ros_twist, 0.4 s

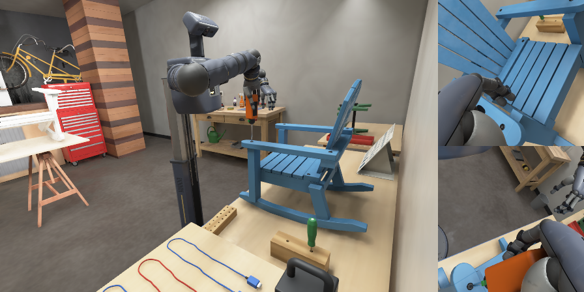R 337 -103 531, 2 -1 -100, -29 96 -1, 36, tips -3 19 121, 22 64 124, 8 75 126, -14 70 122, -28 66 109. L 350 275 474, 0 0 -100, -67 74 0, 73, tips 15 -3 125, 23 -90 126, 6 -91 125, -10 -40 66, -22 -40 59. Base. Camera 592 -1062 664, -38 87 -30, 92 38 -7

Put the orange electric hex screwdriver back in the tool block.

right_twist: {linear: {x: -0.001, y: 0.001, z: 0.027}, angular: {x: 0.00, y: 0.00, z: 0.00}}
right_gripper: {position: 0.021}
right_thumb: {thumb_x: 0.003, thumb_y: 0.008, thumb_z: -0.003}
right_index: {index_x: -0.001, index_y: -0.006, index_z: -0.003}
right_middle: {middle_x: -0.003, middle_y: -0.001, middle_z: -0.002}
right_ring: {ring_x: 0.000, ring_y: 0.000, ring_z: 0.000}
right_little: {little_x: 0.000, little_y: 0.000, little_z: 0.000}
left_twist: {linear: {x: 0.000, y: 0.000, z: 0.000}, angular: {x: 0.00, y: 0.00, z: 0.00}}
left_gripper: {position: 0.073}
left_thumb: {thumb_x: 0.000, thumb_y: 0.000, thumb_z: 0.000}
left_index: {index_x: 0.000, index_y: 0.000, index_z: 0.000}
left_middle: {middle_x: 0.000, middle_y: 0.000, middle_z: 0.000}
left_ring: {ring_x: 0.000, ring_y: 0.000, ring_z: 0.000}
left_little: {little_x: 0.000, little_y: 0.000, little_z: 0.000}
cmd_vel: {linear: {x: 0.000, y: 0.000}, angular: {z: 0.000}}
